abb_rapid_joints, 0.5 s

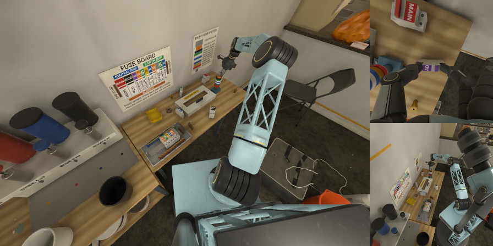R joints 33 58 26 60 -12 59 27, 915 -271 71, 16 15 -98, 75 -66 2, 39, tips 0 -32 176, 30 124 158, 0 30 178, -30 124 158. Torso joints 468. Camera 10 193 757, 55 -8 -83, -15 -99 0
MoveAbsJ [33.0,57.9,25.5,60.3,-12.1,59.2,27.3], vmax, fine, tool0;
g_MoveTo 39.4;
Set_thumb [0.0,-32.4,176.3];
Set_index [30.3,123.7,157.9];
Set_middle [0.0,30.3,178.1];
Set_ring [-30.3,123.8,157.7];
Set_torso [468.3];

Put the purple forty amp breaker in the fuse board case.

MoveAbsJ [32.9,56.4,25.6,59.4,-11.6,61.5,27.3], vmax, fine, tool0;
g_MoveTo 22.5;
Set_thumb [0.0,7.7,157.9];
Set_index [30.3,108.3,169.4];
Set_middle [0.0,-27.1,144.9];
Set_ring [-30.3,108.4,169.2];
